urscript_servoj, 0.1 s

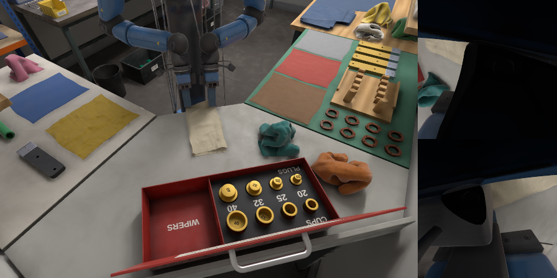R joints -41 -31 126 -16 -80 -38, 288 -115 23, 37 -3 -93, 91 -18 37, 2. L joints -57 -17 114 -18 -78 -44, 314 -19 19, 44 -12 -89, -88 17 -45, 6. Torso joints 687. Base. Camera 969 -246 625, -61 19 -77, 33 95 -2
servoj([-0.7165, -0.5381, 2.1922, -0.2777, -1.3907, -0.6568]) # right
rq_move(250) # right
servoj([-0.9912, -0.2949, 1.9980, -0.3151, -1.3538, -0.7661]) # left
rq_move(239) # left
set_torso([0.687])
set_base([0.000, 0.000, 0.0000])

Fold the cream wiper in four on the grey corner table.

servoj([-0.7174, -0.5386, 2.1922, -0.2789, -1.3893, -0.6557]) # right
rq_move(255) # right
rq_move(255) # left
set_base([0.000, 0.000, -0.0001])
